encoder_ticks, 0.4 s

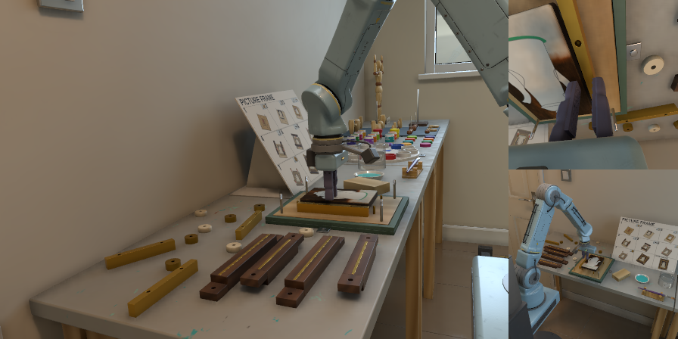R joints 11 25 -12 122 -1 40 -38, 450 -142 63, 0 0 -100, 1 100 0, 16. Torso joints 397. Base. Camera 203 691 304, 44 -87 -20, -90 -43 -7
2169,2328,1914,3433,2032,2503,1612,16,397,0,0,2048

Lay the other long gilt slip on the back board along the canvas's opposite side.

2145,2289,1920,3407,1985,2576,1595,16,397,0,0,2048
